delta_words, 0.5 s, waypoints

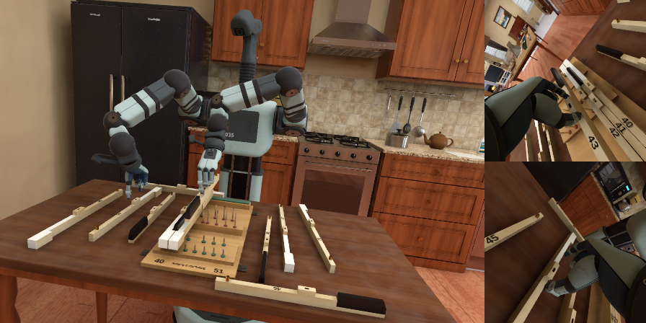R -321 351 918, 1 100 0, 15 0 99, 43, tips 13 1 105, 12 77 105, 5 36 62, -8 33 55. L -86 284 833, 2 100 3, 12 -3 99, 19, tips 13 -17 104, 14 -60 105, 6 -37 54, -9 -32 51. Base. Camera 410, 2 23 97, 100 -10 0

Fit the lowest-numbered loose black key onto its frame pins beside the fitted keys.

R right 0 tipaway 0 open 1t500500500i500500500m500500500r500499500 L left 2 down 15 away 1 ccw 1 close 15t501484496i501516496m500500500r500500500 B501499500
